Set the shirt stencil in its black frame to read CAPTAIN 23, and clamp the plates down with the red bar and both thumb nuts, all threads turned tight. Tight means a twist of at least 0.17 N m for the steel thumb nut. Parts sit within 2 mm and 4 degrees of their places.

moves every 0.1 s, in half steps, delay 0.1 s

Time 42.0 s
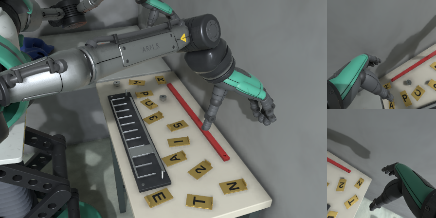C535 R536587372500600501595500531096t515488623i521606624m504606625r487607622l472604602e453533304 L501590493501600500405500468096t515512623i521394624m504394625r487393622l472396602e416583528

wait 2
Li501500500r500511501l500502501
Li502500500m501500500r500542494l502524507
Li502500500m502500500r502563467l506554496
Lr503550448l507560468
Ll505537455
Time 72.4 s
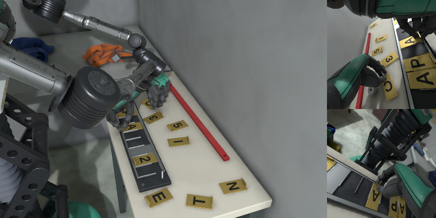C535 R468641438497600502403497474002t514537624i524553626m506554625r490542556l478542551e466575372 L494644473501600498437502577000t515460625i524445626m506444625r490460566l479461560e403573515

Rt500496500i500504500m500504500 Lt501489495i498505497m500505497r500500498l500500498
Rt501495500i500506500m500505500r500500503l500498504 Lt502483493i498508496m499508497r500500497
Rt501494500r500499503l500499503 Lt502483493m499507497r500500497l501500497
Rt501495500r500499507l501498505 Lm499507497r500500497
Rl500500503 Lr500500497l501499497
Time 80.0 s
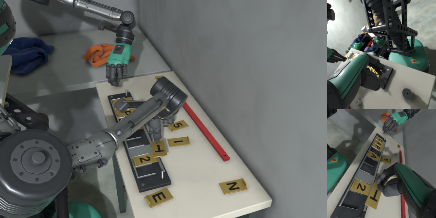C535 R493631414501600497467503594000t515542624i523555625m507555625r490543556l478542551e459573325 L458633494500600498530502595012t515467624i524440625m506440625r490460566l478461559e392561527

R440498572498404499500
R441498573498404499500
R442498571498406499500t501514495m499493496
R440498570500406500500
R440498570501406498500
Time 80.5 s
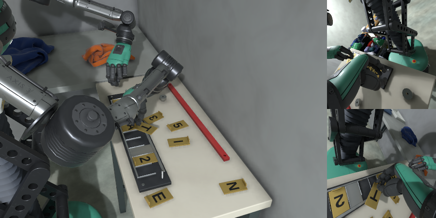C535 R478630432503600498407504537000t515541624i523555625m507554624r490543556l478542551e467575353 L458633494500600498530502595012t515467624i524440625m506440625r490460566l478461559e392561527

R443498569501410498500
R449508561501418498500
R458534550501432498500
R468550534501450498500
R484536517500474500500
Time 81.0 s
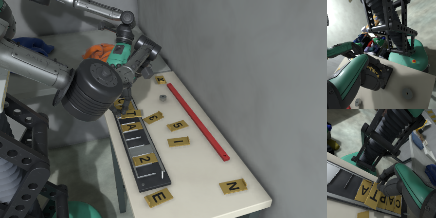C535 R466636447505600502404505473000t515541624i523555625m507554624r490543556l478542551e465573379 L458633494500600498530502595012t515467624i524440625m506440625r490460566l478461559e392561527

hold
hold
R501500498
R501500498502500496500
R499502497502498490500
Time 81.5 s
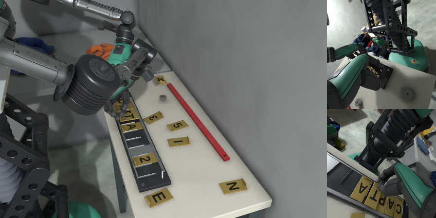C535 R466638447505600502405505469000t515541624i523555625m507554624r490543556l478542551e465573380 L458633494500600498530502595012t515467624i524440625m506440625r490460566l478461559e392561527

R500504496503496488500
R500506496
R501506498
R500508500
R500508500499500502500
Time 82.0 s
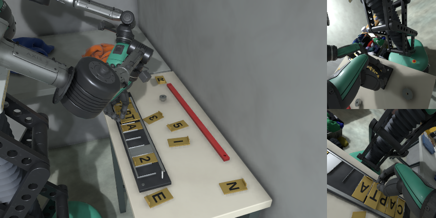C535 R466640447510599503406511468000t515541624i523555625m507554624r490543556l478542551e465573379 L458633494500600498530502595012t515467624i524440625m506440625r490460566l478461559e392561527

R500506500495500511500
R500504500495500517500
R500504500495500517500
R500502500497500512500
R500500500498500506500
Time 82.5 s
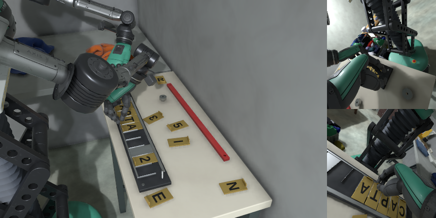C535 R466641447499600500405499467000t515541624i523555625m507554624r490543556l478542551e463573384 L458633494500600498530502595012t515467624i524440625m506440625r490460566l478461559e392561527

hold
hold
Rt501510496i499496498m499496498
Rt500502500i500499500m500499500
Rt500499500i500501500m500501500
Rt500499500i500501500m500501500
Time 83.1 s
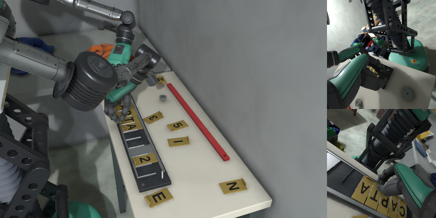C535 R466641447498600500406498467001t515540624i523556625m506556625r490543556l478542551e463573384 L458633494500600498530502595012t515467624i524440625m506440625r490460566l478461559e392561527

R501500498t500498500i500502500m500502500
Rt500498500i500503500m500503500
Rt500497500i500503500
Rt500497500i500501500m500501500r500499501l500500501
hold
Rr500500501
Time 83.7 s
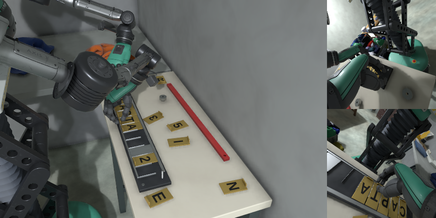C535 R466641447498600500405498467008t514536624i523559625m506559625r490543556l478542551e463573384 L458633494500600498530502595012t515467624i524440625m506440625r490460566l478461559e392561527

R500496500 L504498495500496500500
R500482500 L517498479500482500500
R504468495500504500500t500499500m500501500r500499502l501498502 L536500461500466500500
R514462476500520500500i500501500r500498504l500499503e523496451 L552500442500450500500
R528466453500540500500t501498500r500500504l501498505e526502416 L566500430500438500500
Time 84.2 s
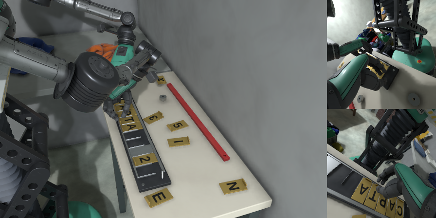C535 R467636445498600500404498472009t514535624i523559625m506559625r490542559l478540553e465572380 L465633487500600498509502600012t515467624i524440625m506440625r490460566l478461559e393563526

R543478429501562503500r500500504l500500503 L575498419501430498500
R551490413501576503500r500500503l500500503 L577500415503426499500
R557496400501584503500l500500502 L577500413503424499500e527514483
R559496399500586500500r500500502 L578498416501424498500
R560496397500588500500l501500501 L578498416501424498500
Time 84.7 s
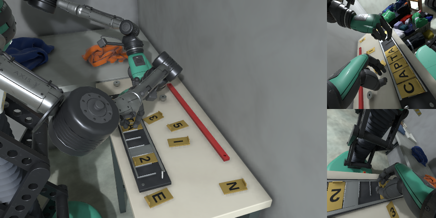C535 R480633424498600501407498536011t515534624i523559625m506559625r490542564l478540558e466575346 L484634467500600499448501586012t515467624i524440625m506440625r490460566l478461559e399567521

R560494397502588501500l501500501 L579498414499426497500
R560496397502590501500r500499501e455472373 L579498414501426498500
R560496397500588500500l500499501 L579498414502424496500
R560494397500588500500r500499501 L579496414502424496500
R560494397500588500500 L578498416502424496500
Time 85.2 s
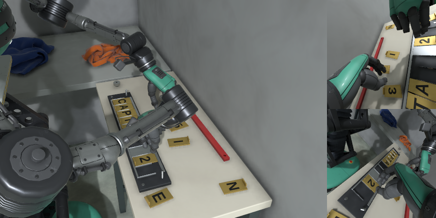C535 R496631398499600503460497592011t515534624i523559625m506559625r490541565l479539559e455568315 L504634445501600499407501537012t515467624i524440625m506440625r490460566l478461559e413577504

R560494397502588501500 L577496419501426498500
R559496399503588499500 L570504425501432498500
R557496405501584498500 L560526440503446497500
R551496413500576500500 L541540459503460497500
R543494429500562500500 L521530481503478499500
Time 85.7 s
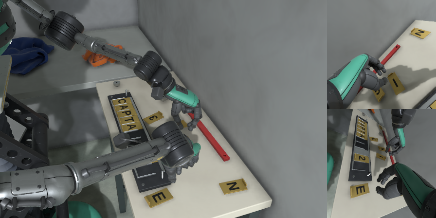C535 R510630373501600504533496594011t515534624i523560625m506559625r490540566l478539559e444553298 L520638428501600499401501485012t515467624i524440625m506440625r490460566l478461559e425581475

R530496450501546498500
R516496476501524498500
L499500502
R500500500
hold
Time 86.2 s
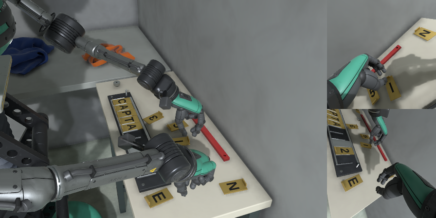C535 R515629366502600504553495585011t515534624i523559625m506559625r490540566l478539559e442549295 L521639428502600500402501482012t515467624i524440625m506440625r490460566l478461559e426581472

L498502499
L497512501
L497522501
L497524501
L498520499
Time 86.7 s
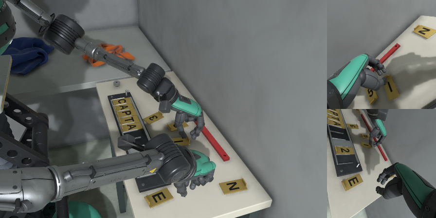C535 R515630366502600504552496585011t515534624i523559625m506559625r490540566l478539559e442549295 L521643428501600500402501482012t515467624i524440625m506440625r490460566l478461559e426581471

L498512499
L500508500
hold
hold
hold
Lt500497500i500504500m500503500
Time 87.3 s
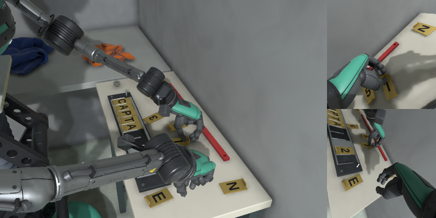C535 R515630366502600504552496585011t515534624i523559625m506559625r490540566l478539559e442549295 L521645427502600500402501482012t515467624i524440625m506440625r490460566l478461559e426582470

Lt500496500i500505500m500504500
Li500505500m500504500
Lt500496500i500506500m500502500
Lt500496500i499500499m500499500
Lt500496500
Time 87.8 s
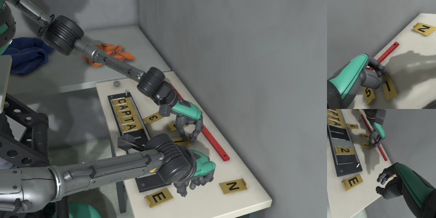C535 R515630366502600504552496585011t515534624i523559625m506559625r490540566l478539559e442549295 L521645428502600500402502482003t515462624i524445626m506444625r490460566l478461559e426582470

Lt500496500
Lt500496500
Lt500496499i500503500m500503499r500500499
Lt501491496i499506498m500506497r500500497l501500498
Lt502485493i499509497m500508496
Lr500500497l501499497
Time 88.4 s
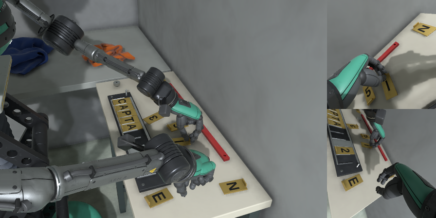C535 R515630366502600504552496585011t515534624i523559625m506559625r490540566l478539559e442549295 L521645428502600500402501482000t515458624i523444625m506444625r490460564l479461558e426582470

L498494499r500500497
L498476499i498508497r500500497l501500498
L497452501500506500500r500500497l500500498e502492527
L488434502500522500500e499490549
L475434503500544500500r500499497l500500498
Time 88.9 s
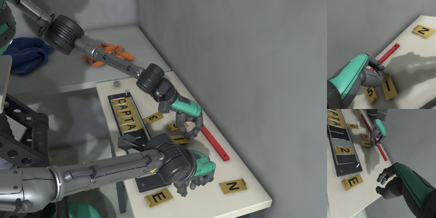C535 R515630366502600504552496585011t515534624i523559625m506559625r490540566l478539559e442549295 L520639428502600500401502485000t516458623i524445625m507444624r490460560l479460554e426581476

L462460502499566502500
L453486504500582504500m499506498r500499498l500499498
L448500504500590504500
L446500504500596504500r499499498
L445500501501598503500
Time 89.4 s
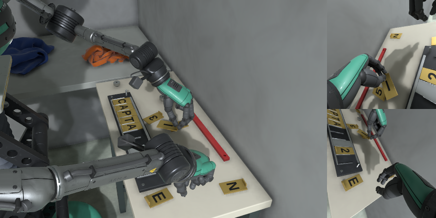C535 R515630366502600504552496585011t515534624i523559625m506559625r490540566l478539559e442549295 L509632428500600500412500547000t516458623i524445625m506444625r490459557l478459552e422577493

L447500502501598503500r499499499l500499499
L446500504501596503500
L446498504501596503500
L445498503501598503500
L445500501501598503500
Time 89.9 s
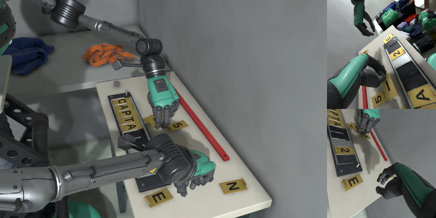C535 R515630366502600504552496585011t515534624i523559625m506559625r490540566l478539559e442549295 L496632429500600503477497597000t515458623i524445625m506444625r489458556l478458551e425572496

L445500501501598503500
L445500501502598501500
L445498501502598501500
L445498503502596501500e529482471
L448498504502592501500e526480474
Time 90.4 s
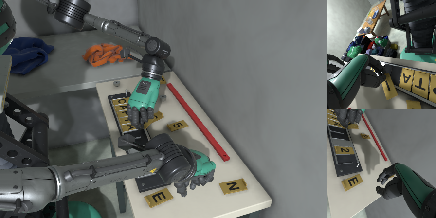C535 R515630366502600504552496585011t515534624i523559625m506559625r490540566l478539559e442549295 L482632429503600503558495581000t515458623i524445625m506444625r489458556l478458551e431569490

L453506504502586501500
L461530501502570501500
L471546501502550501500
L485534500502526501500
L496512500500510500500
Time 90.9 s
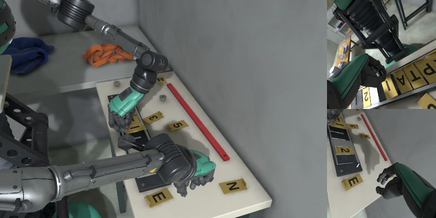C535 R515630366502600504552496585011t515534624i523559625m506559625r490540566l478539559e442549296 L472638429506600502594494534000t515458623i524445625m506444625r489458556l478458551e433568484

hold
hold
L503502503501498498500
L505504504502496496500
L505506504
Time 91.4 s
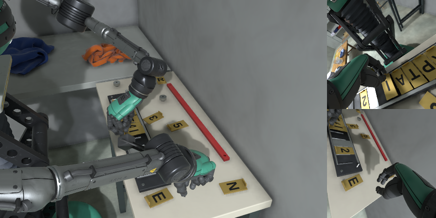C535 R515630366502600504552496585011t515534624i523559625m506559625r490540566l478539559e442549296 L472639430506600502594493533000t515458623i524445625m506444625r489458556l478458551e433569484

L502506501t501487495i498509497r500499500
L500506500
L500508500
L500508500497500507500
L500506500495500513500
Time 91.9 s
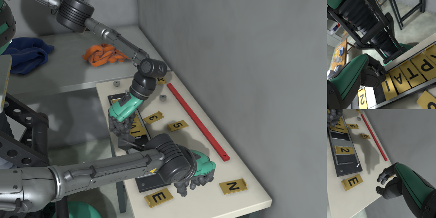C535 R515630366502600504552496585011t515534624i523559625m506559625r490540566l478539559e442549296 L473641430507600502594493534000t515458624i523446625m506445625r490457556l478458551e433569483

L500502500495500513500
L500502500497500507500
L500500500498500504500
hold
hold
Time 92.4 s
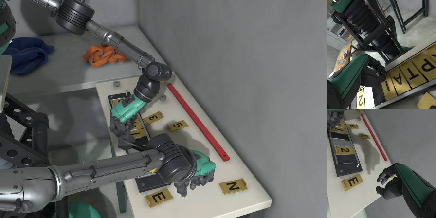C535 R515630366502600504552496585011t515534624i523559625m506559625r490540566l478539559e442549296 L472642430499600499594502534000t515458624i523446625m506445625r490457556l478458551e434569480

hold
L500500500t501493498i499504499m500503499
Lt499500500i500501500m500501500
Lt500501500i500499500m500499500
Lt500501500i500498500m500498500
Lt500501500i500497500m500497500
Lt500502500i500497500m500497500
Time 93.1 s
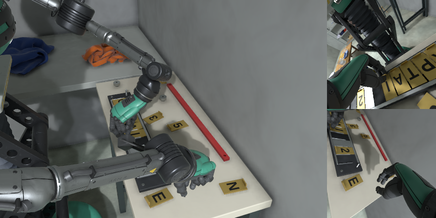C535 R515630366502600504552496585011t515534624i523559625m506559625r490540566l478539559e442549296 L473642430499600499594502534003t515461624i523444625m506443625r490457556l478458551e434569480

Lt500503500
hold
hold
Lm500501500
R497500512498502499500 L500492500
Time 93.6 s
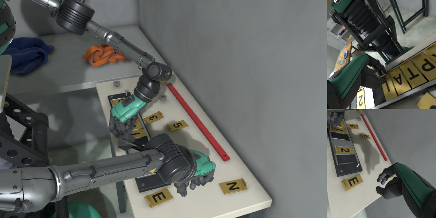C535 R515630366502600504552496585011t515534624i523559625m506559625r490540566l478539559e442549296 L472642430499600499594502534008t515463624i523441625m506441625r490457556l478458551e434569480

R496500531498504499500 L500476500
R491500557500506500500 L498462510500492500500t500501500m500499500r500501502l500501501
R487502579500508500500 L497458529500474500500t500502500i500499500r500500504l500501503
R484502595500510500500e519548532 L495466554500452500500t500502500r500501504e467496584
R483502603500510500500 L493482575499434502500r500502506l501502506e447500601
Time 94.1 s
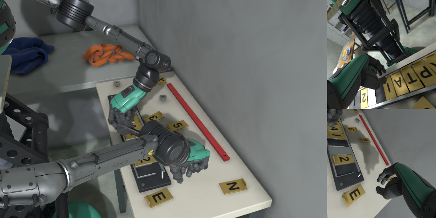C535 R512630381502600503557496582011t515534624i523559625m506559625r490540566l478539559e445557300 L472634435499600499587501549010t514465624i523440625m506440625r490458559l478459553e431568491

R481502607500510500500 L491494589499422502500t500501500r500502505l501501503
R481504607500512500500 L490500598499416502500r500500503l500500503
R482502605500512500500 L489500599500414500500r500500502l500500502
R482502605500512500500 L489500599500412500500r500500502
R482504605500512500500 L489500599500412500500
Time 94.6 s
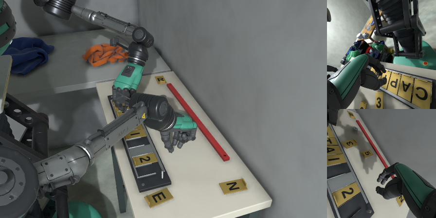C535 R508631408502600502565497576011t515534624i523559625m506559625r490540566l478539559e449574315 L470633459500600498532502595011t514466624i523440625m506440625r490459565l478461558e408568516

R482504605500512500500 L489500599498412499500l501500501
R482502605500510500500 L490500598498414499500e398464557
R483502603500510500500 L489498593500416500500e409456547
R482502605500510500500 L492498581500426500500e425460534
R482504605500512500500 L493500564500442500500e443468522
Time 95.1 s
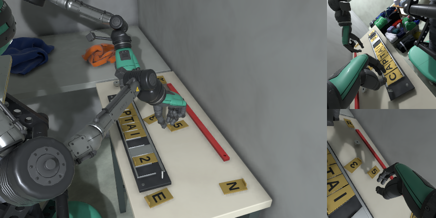C535 R503632435501600502572498569011t515534624i523559625m506559625r490540566l478539559e451586339 L467633484501600498459502591011t514466624i523440625m506440625r490459566l479461559e384560529

R481504603500510500500 L496500542500462500500
R483502597501510498500 L499500519500482500500
R486514585501508498500e499506580 L500500504
R489532569500508500500
R492536544
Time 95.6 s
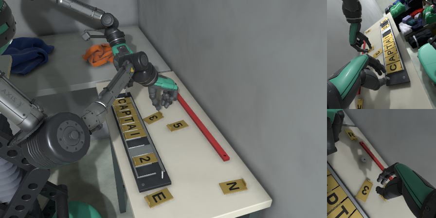C535 R500636458501600501578499563011t515534624i523560625m506559625r490540566l478539559e451589361 L467633489502600498444503583011t514466624i523440625m506440625r490459566l479461559e379557531

R494520519
hold
hold
hold
R500500500
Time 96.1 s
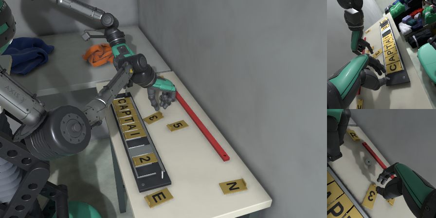C535 R499639460501600502578498562011t515534624i523560625m506559625r490540566l478539559e451590364 L467633489502600498444503583011t514466624i523440625m506440625r490459566l479461559e379557531

R499502502
R499510502
R500520500
R498524499502500501500
R498522499
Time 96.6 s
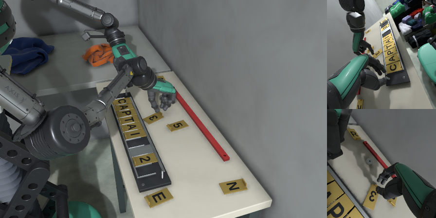C535 R499642461501600502578498562011t515534624i523560625m506559625r490540566l478539559e450590364 L467633489502600498444503583011t514466624i523440625m506440625r490459566l479461559e379557531

R500514500
R500508500
R500504500
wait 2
Rt500504500i500496500m500496500
hold
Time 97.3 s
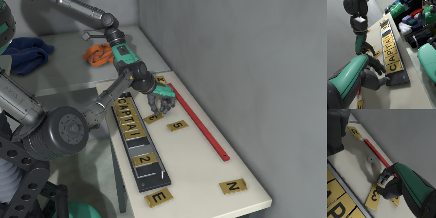C535 R499644461500600502578498562010t515534624i523559625m506559625r490540566l478539559e449590364 L467633489502600498444503583011t514466624i523440625m506440625r490459566l479461559e379557531

Rt500504500i500496500m500496500
Rt500505500i500496500
Ri500501500m500501500
Rt500505500i500501500
Rt500503499i500497499m500499499
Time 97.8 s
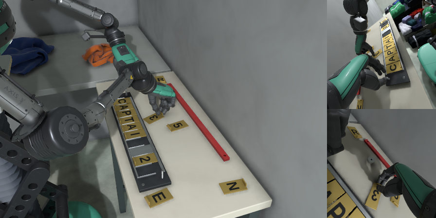C535 R499644461500600502578498562002t515539625i524556626m506556625r490540566l478539559e449590364 L467633489502600498444503583011t514466624i523440625m506440625r490459566l479461559e379557531

Rt501508496i499493498m500495498r500500499l501501498
Rt501514494i498490497m499492497r500500497
Rt502515494m499492497l501500497
R500488500r500500497l500500497
R501468498t502515494r500500497
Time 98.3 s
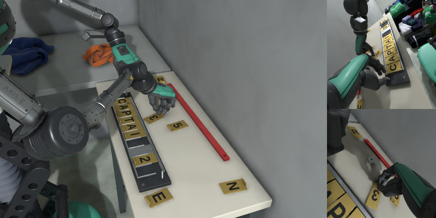C535 R499644461500600502578498562000t515541624i523554625m506555625r490540563l479539557e449590364 L467633489502600498444503583011t514466624i523440625m506440625r490459566l479461559e379557531

R499448491500490500500r500500497l500500498
R496438474498472499500m500494497r500500497l501501498
R491448453497448501500
R488472434497426501500r500501497l500501498
R485492422497410501500
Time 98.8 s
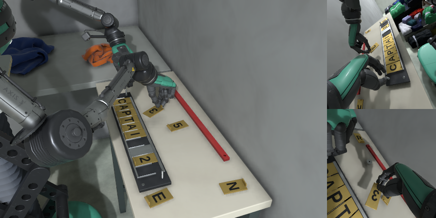C535 R498632454500600501560499580000t515541624i523554625m507554625r491540559l479540553e456586351 L467633489502600498444503583011t514466624i523440625m506440625r490459566l479461559e379557531

R483500415497402503500
R484500413497400503500r499501499l500501499
R484502413497400501500
R482502414497398501500
R480500414497398501500r500501499
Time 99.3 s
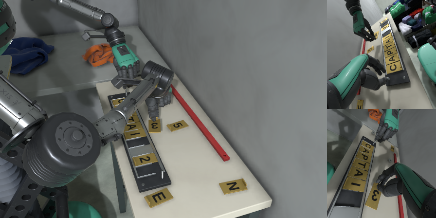C535 R493632433501600499480501598000t515541624i523554625m507554624r490542557l478542552e463575336 L467633489502600498444503583011t514466624i523440625m506440625r490459566l479461559e379557531

R482498412497398501500
R482500412496398500500
R482500412496396498500
R480500414498396499500
R480500414498400499500
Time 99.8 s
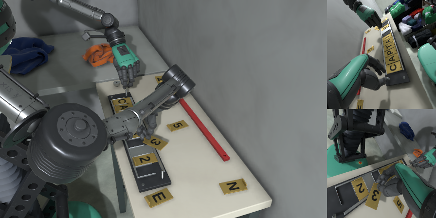C535 R488632411505600500411504545000t515541624i523554625m507554624r490543556l478542551e466570335 L467633489502600498444503583011t514466624i523440625m506440625r490459566l479461559e379557531

R481500416498404499500
R483512426496414498500
R488534441498430499500
R493540460498454499500
R497524481
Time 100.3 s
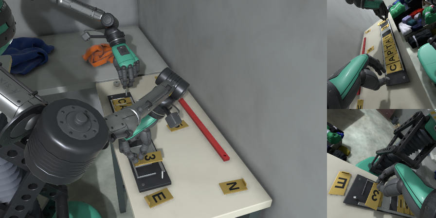C535 R484637393505600503404506474000t515541624i523554625m507554624r490543556l478542551e467568332 L467633489502600498444503583011t514466624i523440625m506440625r490459566l479461559e379557531

R500506496498494499500
hold
hold
R502500501496500505500
R504502500494500508500
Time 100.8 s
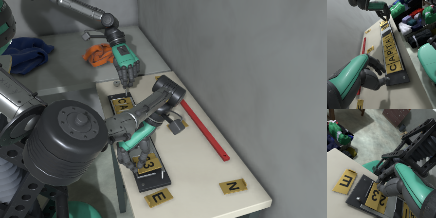C535 R484638392505600503405506469000t515541624i523554625m507554624r490543556l478542551e467568333 L467633489502600498444503583011t514466624i523440625m506440625r490459566l479461559e379557531

hold
R502504501
R500506500
R500508500
R501508498498500506500
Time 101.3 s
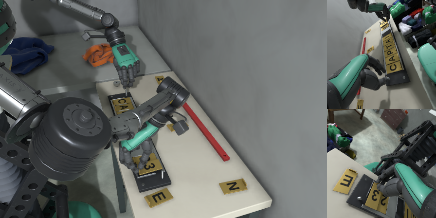C535 R485640392502600500405502469000t515541624i523554625m507554624r490543556l478542551e467569335 L467633489502600498444503583011t514466624i523440625m506440625r490459566l479461559e379557531

R498506499496500509500
R498504499497500507500
hold
hold
R498500499
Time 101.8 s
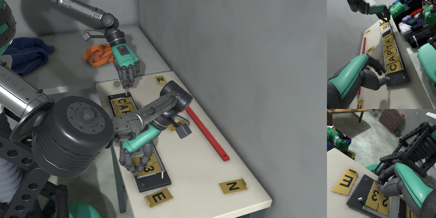C535 R484641392497600498405496469000t515541624i523554625m507554624r490543556l478542551e468569337 L467633489502600498444503583011t514466624i523440625m506440625r490459566l479461559e379557531

hold
hold
Rt501511496i499494497m499496498
Rt500504499i500498499m500498499
Rt500499500i500501500m500501500
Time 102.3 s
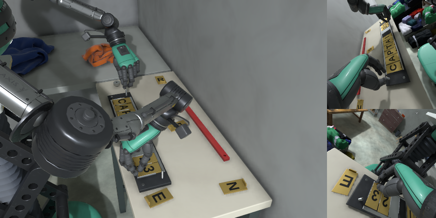C535 R484641392497600498405497469000t515541624i524554625m506554624r490543556l478542551e468570337 L467633489502600498444503583011t514466624i523440625m506440625r490459566l479461559e379557531

Rt500499500i500501500
Rt500499500i500502500m500502500
Rt500498500i500503500m500503500
Rt500497499i500504500m500503500
hold
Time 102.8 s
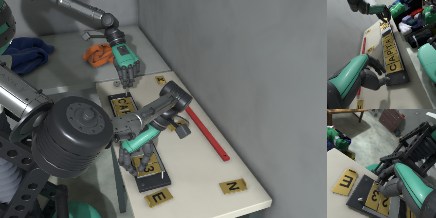C535 R484641392497600498405497469006t515537624i524558625m507558625r490543556l478542551e467570337 L467633489502600498444503583011t514466624i523440625m506440625r490459566l479461559e379557531

Rt500498500i500502500m500501500r500499502l500499501
Rt500498500m500501500r500499504l501497503
R500496500t500498501m500501501r500497505l501498505
R500484500r500499506l500499503
R504470500500504500500l500500502
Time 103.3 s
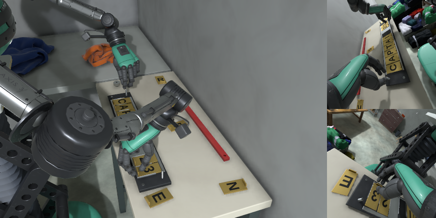C535 R484640392497600498405497469011t515534624i524560625m507560625r490540562l479539556e468569337 L467633489502600498444503583011t514466624i523440625m506440625r490459566l479461559e379557531

R516464498499520502500r500501503l500500502
R531466498499542502500r500500502
R548478494499566502500r500500502l500500502e501486481
R562492491499584502500
R572500489501596503500l501500502
